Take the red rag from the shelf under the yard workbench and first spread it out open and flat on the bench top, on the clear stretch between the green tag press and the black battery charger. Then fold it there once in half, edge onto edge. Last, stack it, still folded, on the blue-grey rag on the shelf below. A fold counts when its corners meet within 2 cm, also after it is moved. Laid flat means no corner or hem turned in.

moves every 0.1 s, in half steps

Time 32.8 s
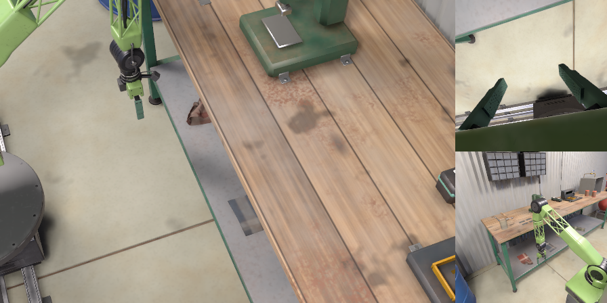C553 R433935628500600500535500406104e433756628

hold
R500504500
R500514500e500514500
R500530500e498528500
R500542500e500542500
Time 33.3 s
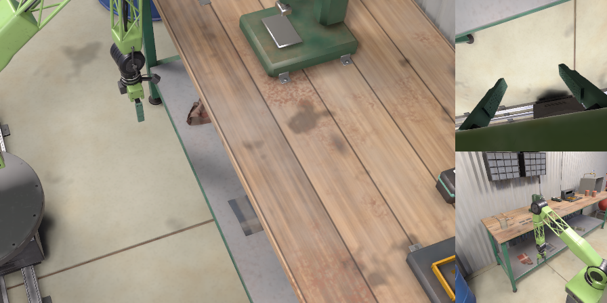C553 R433940628500600500535500406104e433760628

R500550500e506550503
R500548500e506548503
R500544500e502544500
R500538500e498540500
R500540500e498540500
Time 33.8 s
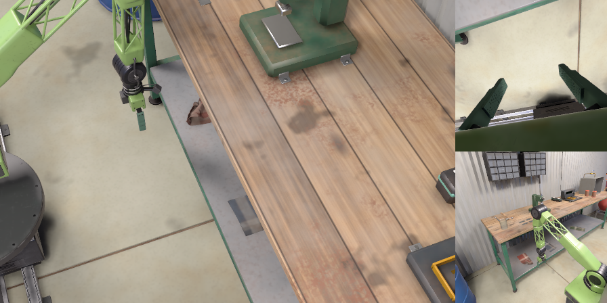C553 R433952628500600500535500406104e434772629

R500542500e500544500
R500542500e500542500
R500542500e500542500
R500542500e500542500
R500542500e500542500
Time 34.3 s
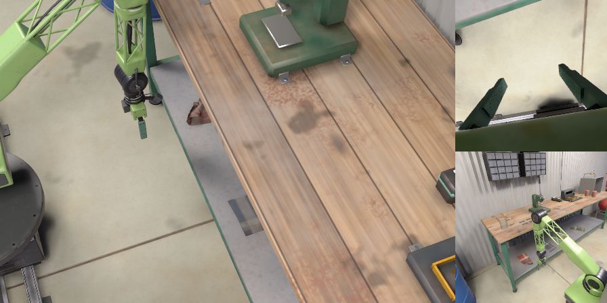C553 R433963628500600500535500406104e434783629

R500536500e496536497
R500526500e493526495
hold
hold
R500500500
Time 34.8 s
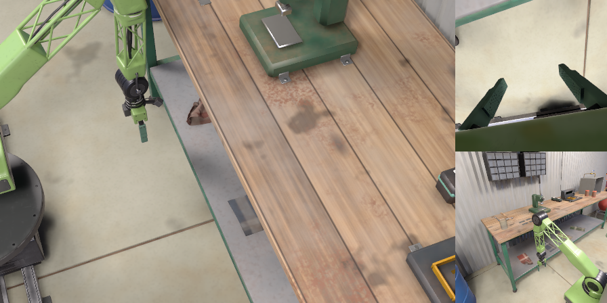C553 R433967628500600500535500406104e433788628

hold
hold
hold
B500497502
B500491506
B500483511
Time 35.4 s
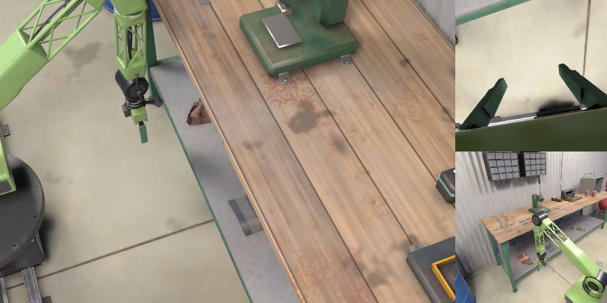C553 R433968627500600500536500407104e433789628

B500476516
B499469520
B499462524
B499456529
B497450533
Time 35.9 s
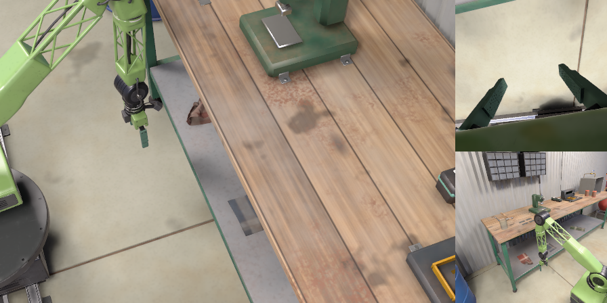C553 R433968621500600500544500410104e433789622

B495445536
B493440538
B491436540
B489433543
B486431545
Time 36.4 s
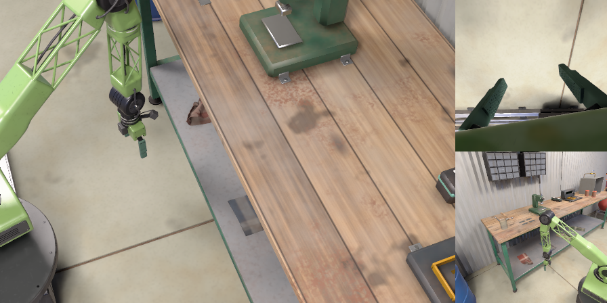C553 R430968608500600500557500418104e431789610

B483430546
B481429545
B479430545
B476432545
B474435545
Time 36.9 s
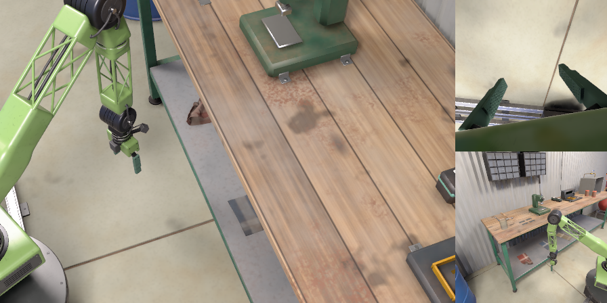C553 R424968590500600500570500428104e425789593

B474438543
B474441541
B473446538
B473452535
B475457532
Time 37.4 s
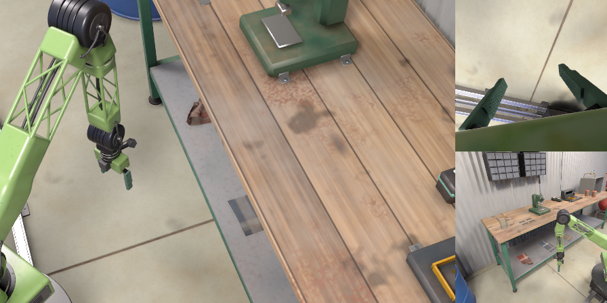C553 R416968573500600500579500439104e417789575

B477463528
B480469524
B483474520
B486480516
B490487511
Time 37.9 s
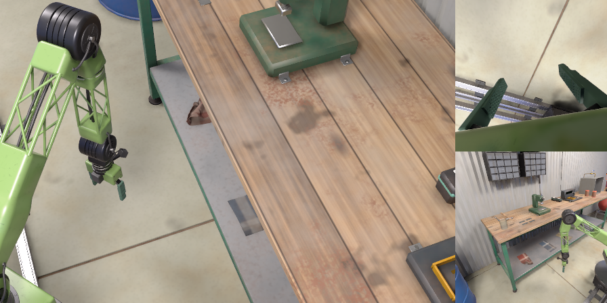C553 R411968562500600500584500445104e412789563

B495493506
hold
hold
hold
hold
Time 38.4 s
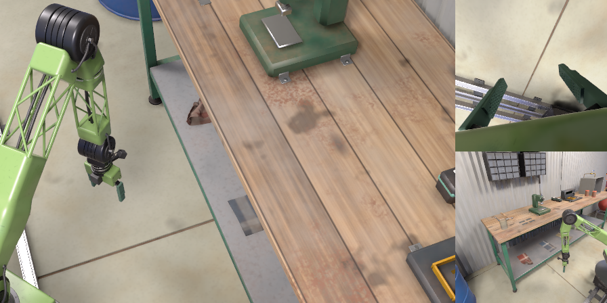C553 R411968562500600500584500446104e411789562

R506498509500498500500
R517496521500494500497
R531494540500490500500
R544494559500486500495
R556492575500484500500
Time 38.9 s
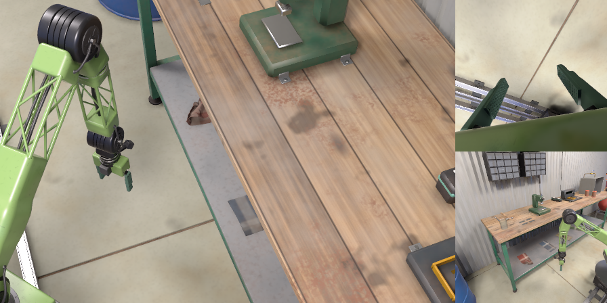C553 R418967572500600500588500453098e413788561

R563490582500482500497
R564488585500480500500
R564488585502480500497
R562488584502480500500
R564490585500480498497
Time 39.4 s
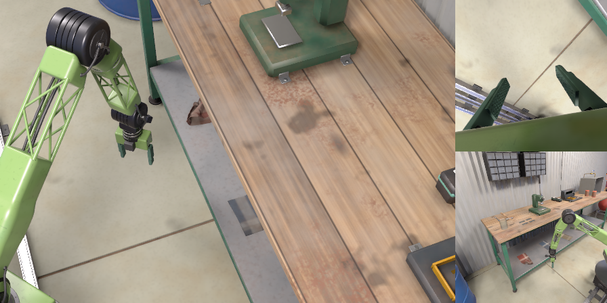C553 R434964592499600500595501468092e417790560

R564490585500480498500
R564490585502480500497
R564488586502480500500
R562490584500480498497
R564490585500480498500
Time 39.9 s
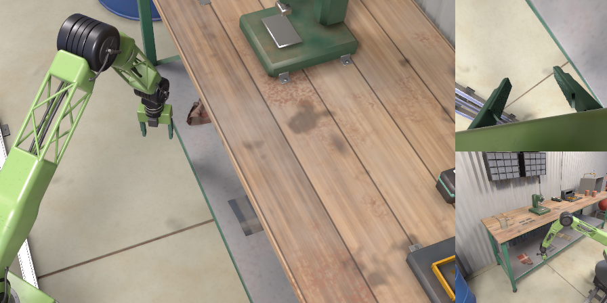C553 R452960617500600499599500488083e422798563

R564488585502480500497
R564490585502480500500
R564490585500480498497
R564492585500480498500
R562490584502480500497
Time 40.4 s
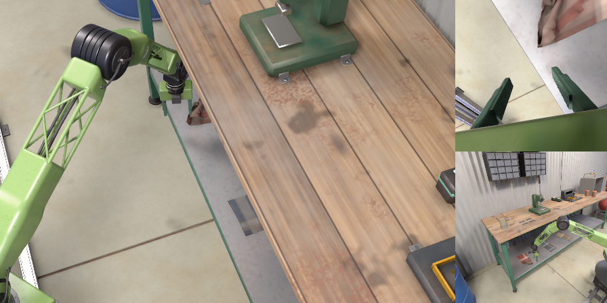C553 R469957639500600499600500507075e428811568

R562490584502480500500
R562490584500482498497
R559492578500482498500
R551492568502484498500
R536494549502490500500
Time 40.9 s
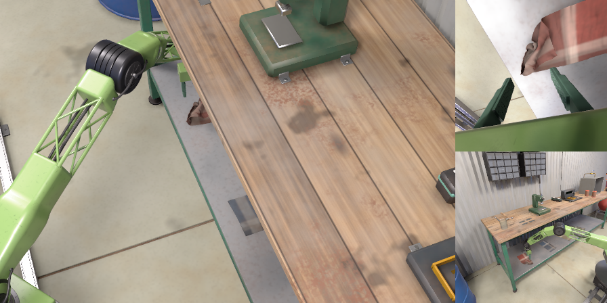C553 R484955660500600500597500523071e434831573

R523496530502494500500
R512500514
hold
R500500500
hold
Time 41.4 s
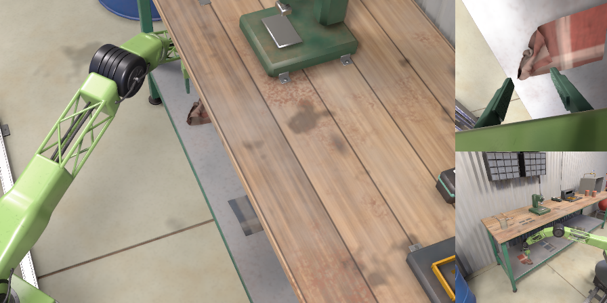C553 R486954662500600500597500525071e435836574

R500500500500500500497
R501506504500504500500
R504514511500512500494
R507526519500524500500
R509538528500534500493
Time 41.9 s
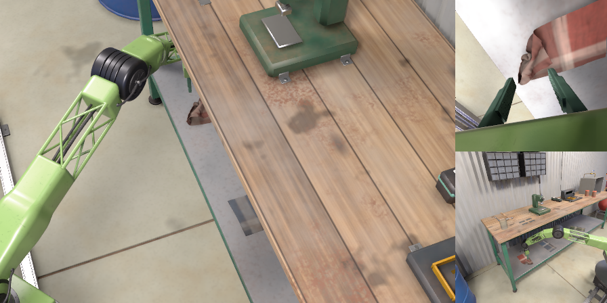C553 R487958665500600500599500513061e435841576

R510552536500544500500
R513556543500550498494
R512554537500546500500
R507548528500538500500
R505540519500524500500
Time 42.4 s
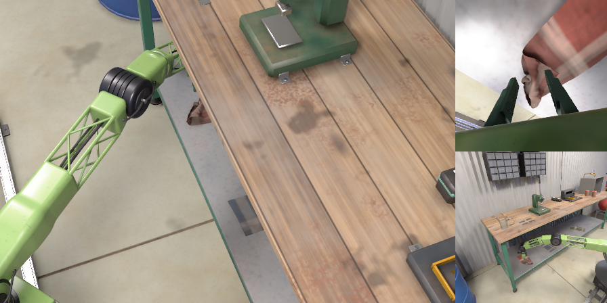C553 R490970673500600500597500476051e436865580

R502540513500510498500
R503542507
R502540502502500500500
R500536500
R500526500500500500487
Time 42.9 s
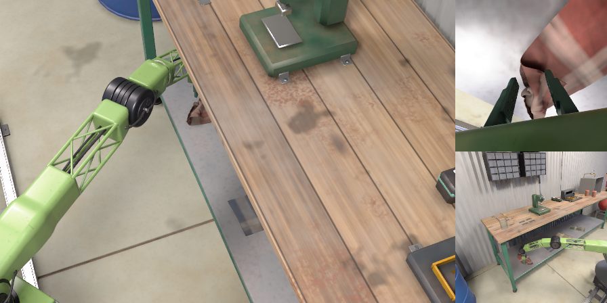C553 R490981675500600500596500472050e437877581

R500518502
R500512500500500500478
R500502500
R500502500500500500483
R500506500
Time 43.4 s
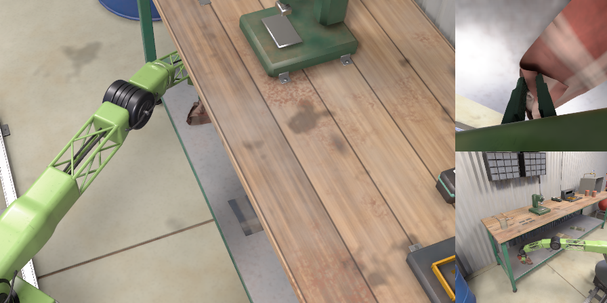C553 R490984675500600500596500472018e437880581

R500506500500500500482
R500504500
R500504500
hold
hold
hold
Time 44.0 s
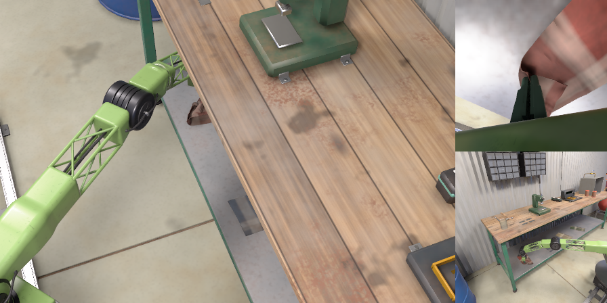C553 R490985675500600500596500472002e437881581

hold
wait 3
R498488500
R496472497
R491450494
R488438490
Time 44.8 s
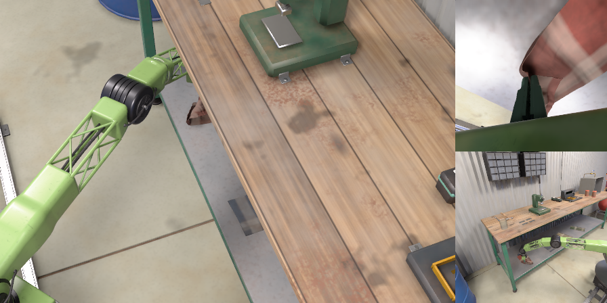C553 R489978674500600500596500472002e436873581

R484430485
R483432479
R478436466
R472440450
R466446431
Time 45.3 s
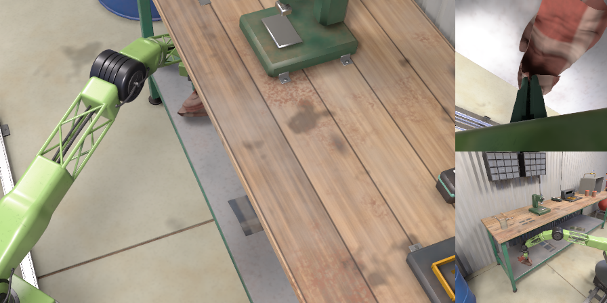C553 R483961665500600500596500472002e434845578

R460452418
R457456409
R456460407
R456462405
R458460405
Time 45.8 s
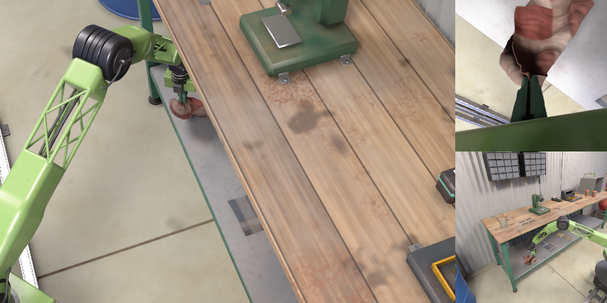C553 R473951643500600501596500472002e429812567

R458460405
R458460407
R458460407
R458456407
R457452409
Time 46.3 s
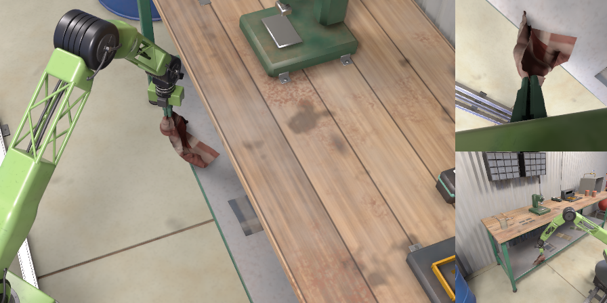C553 R460939616500600500596500472002e424788554

R457450411
R457448411
R457444411
R458442413
R458440415
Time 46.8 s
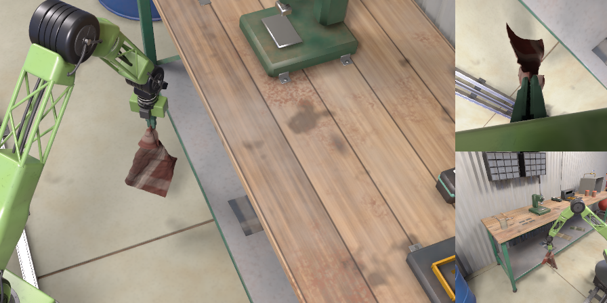C553 R449924592500600500596500472002e416766539

R458440415
R458440415
R458440415
R458438417
R459434420
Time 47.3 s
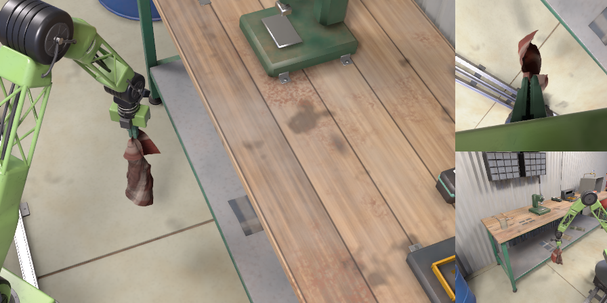C553 R437908570500600500596500472002e407748521

R461430422
R464422429
R468420439500502500500
R477428455500512500500
R485442469498524502500
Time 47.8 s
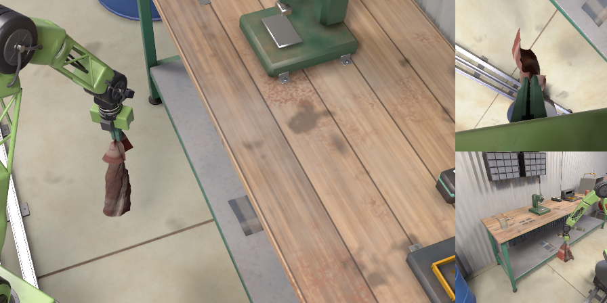C553 R429889554500600501594500466002e394731499

R491450480498532502500
R493452484500536500500
R494452487500538500500
R494450489500540500500
R495450493500538500500
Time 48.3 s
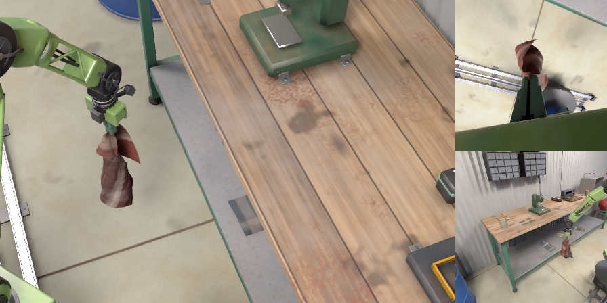C553 R428877550500600500579500439002e387725487

R495448493500538500500
R497448495500538500500
R499446496500538500500
R500446498500538500500
R500444500500538500500
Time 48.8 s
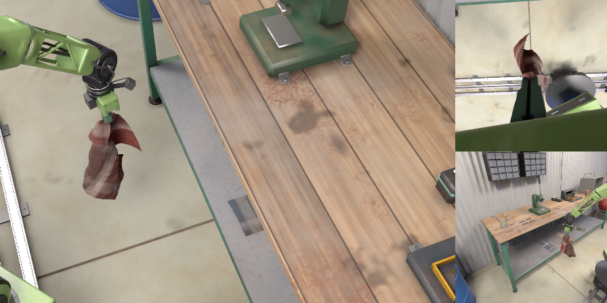C553 R427861549500600500550500414002e381721477

R500444500500538500500
R500444500500538502500
R500446500500538502500
R500444502500538500500
R500444500500536500500
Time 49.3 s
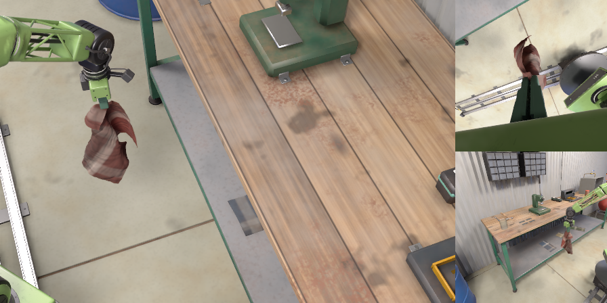C553 R427846549500600500517500401002e376718469

R500444500500536500500
R500446500500538500500
R500444500500538500500
R500446500500538500500
R500444500500538500500
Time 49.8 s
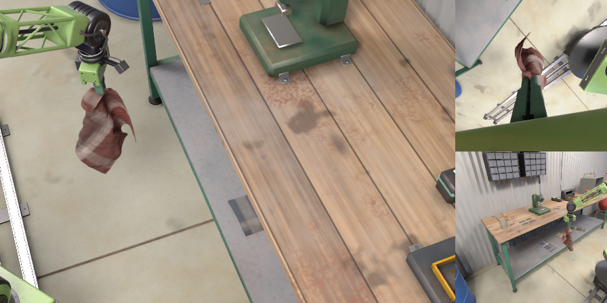C553 R427831549500600500482500402002e371716462

R500444500500538500500
R500446500500538500500
R500446500500538500500
R500448500500534500500
R500460500500526500500
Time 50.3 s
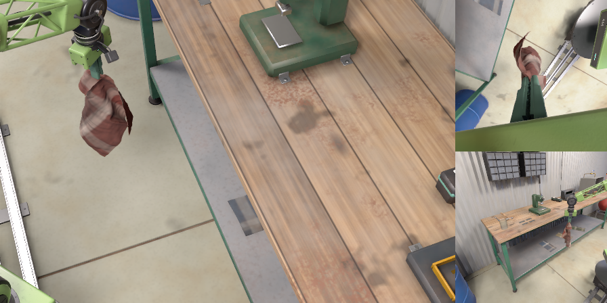C553 R427817549500600501451501413002e368715457

R500474500500518500500
R500488500500510502500
R500496500
hold
hold
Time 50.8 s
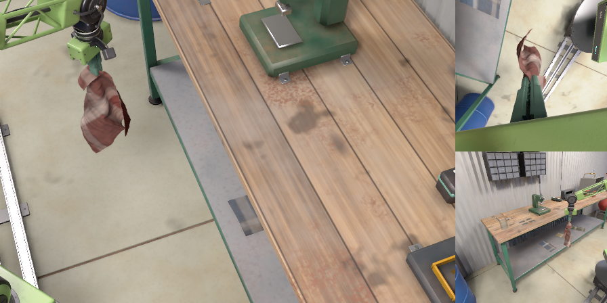C553 R427814549500600500446500416002e367714456

hold
hold
hold
hold
hold
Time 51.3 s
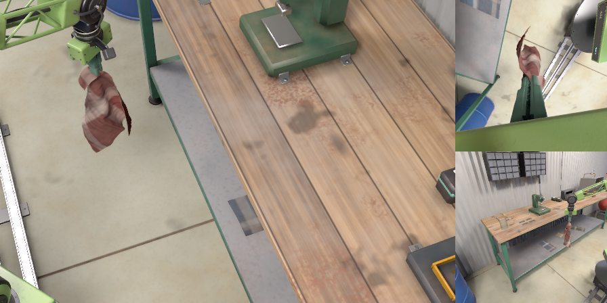C553 R427814549500600500446500416002e367714456

hold
hold
hold
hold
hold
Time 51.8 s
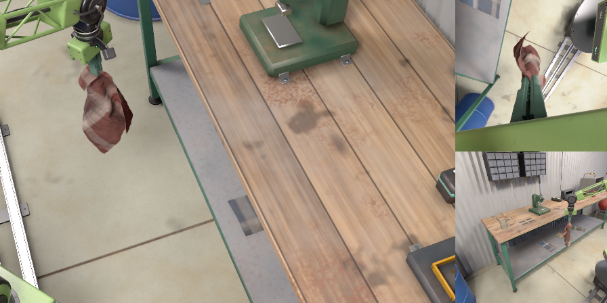C553 R427814549500600500446500416002e367714456

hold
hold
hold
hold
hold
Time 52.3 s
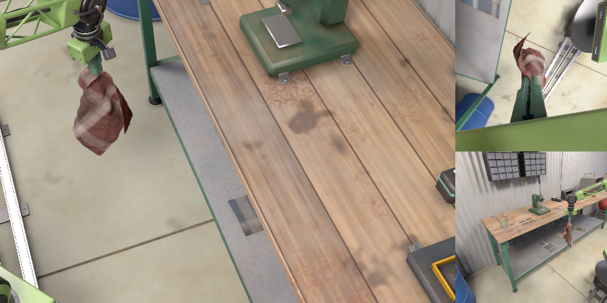C553 R427814549500600500446500416002e367714456

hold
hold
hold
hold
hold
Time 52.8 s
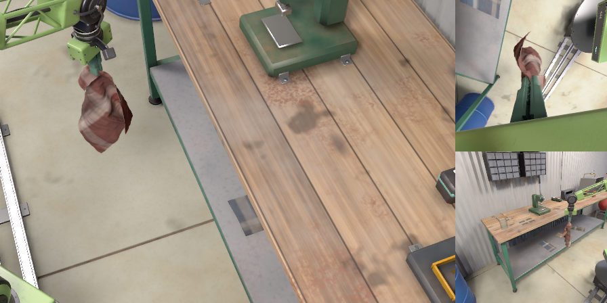C553 R427814549500600500446500416002e367714456

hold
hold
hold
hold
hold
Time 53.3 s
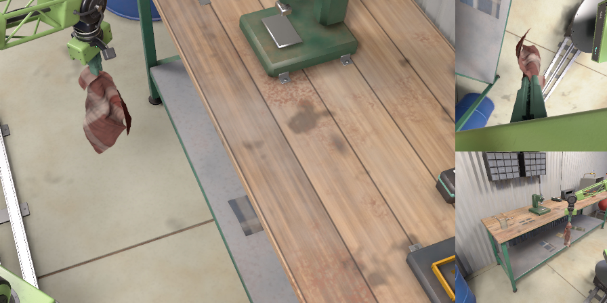C553 R427814549500600500446500416002e367714456

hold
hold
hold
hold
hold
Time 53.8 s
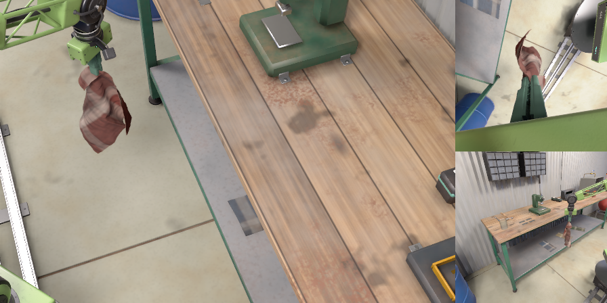C553 R427814549500600500446500416002e367714456

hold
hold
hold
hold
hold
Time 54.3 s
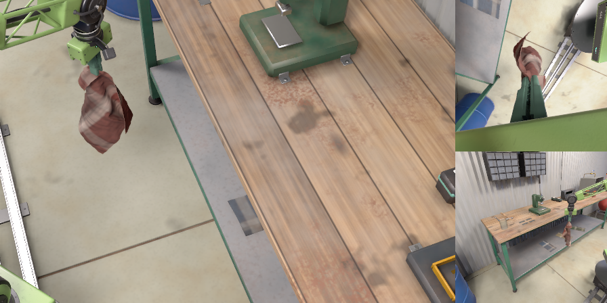C553 R427814549500600500446500416002e367714456

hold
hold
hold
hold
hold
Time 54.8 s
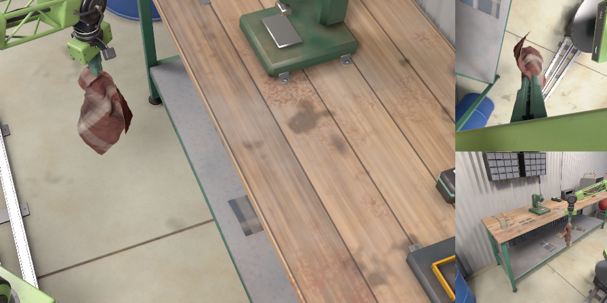C553 R427814549500600500446500416002e367714456

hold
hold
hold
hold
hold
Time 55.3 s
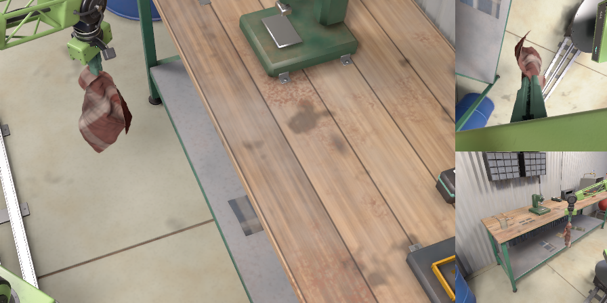C553 R427814549500600500446500416002e367714456

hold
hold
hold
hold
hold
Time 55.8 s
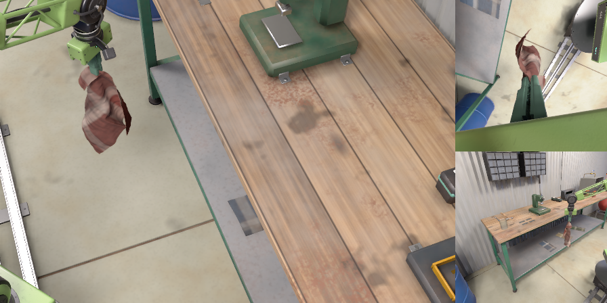C553 R427814549500600500446500416002e367714456

B500500499
B499499492
B498497481
B497495468
B495494455
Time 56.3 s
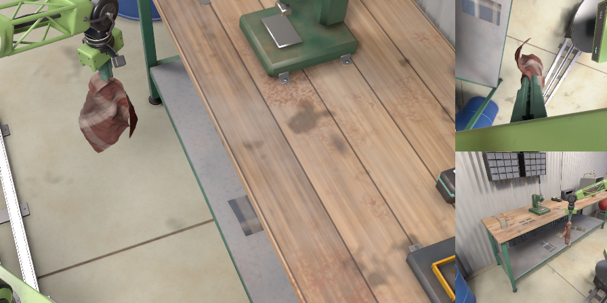C553 R436814541500600500440500420002e370714454

B494492444
B494489436
B493488429
R500500500498500498500 B493487424
B494486422
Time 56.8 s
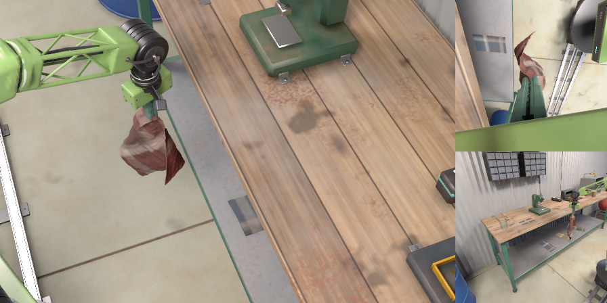C553 R467814507500600500422500437002e380714440

B495486423
B496487426
B497488430
B498488437
B499490446
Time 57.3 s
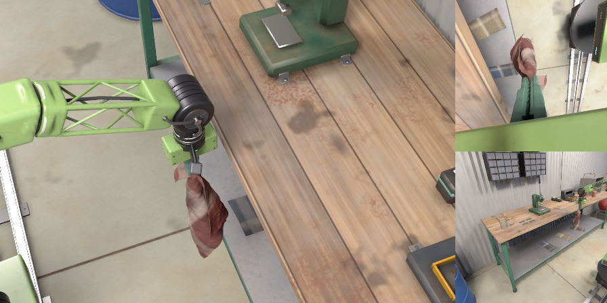C553 R490814466500600500409500459002e389714423

B499492457
B500495469
B500497482
hold
hold
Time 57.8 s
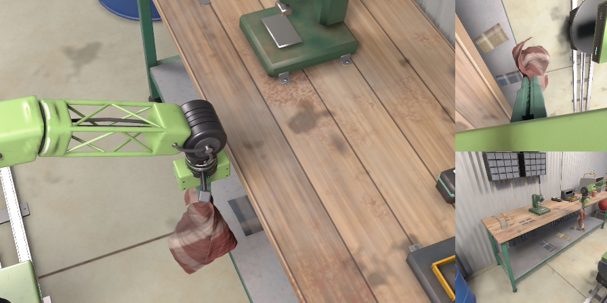C553 R495814453500600500406500467002e392714417

hold
hold
hold
hold
hold
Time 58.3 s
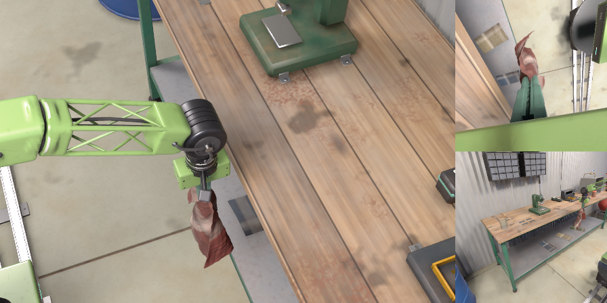C553 R495814453500600500406500467002e392714417

hold
hold
hold
R511502504
R527504511
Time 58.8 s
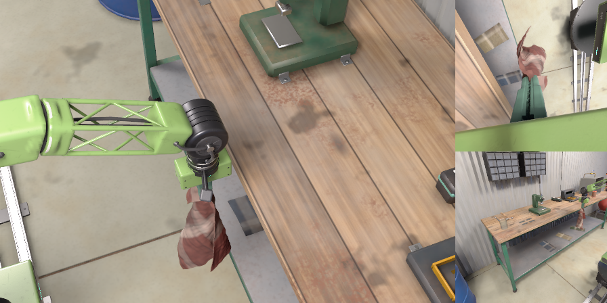C553 R497815454500600500406500467002e392715417

R549506519
R565506524500498500500
R576510528
R576510528
R576508528
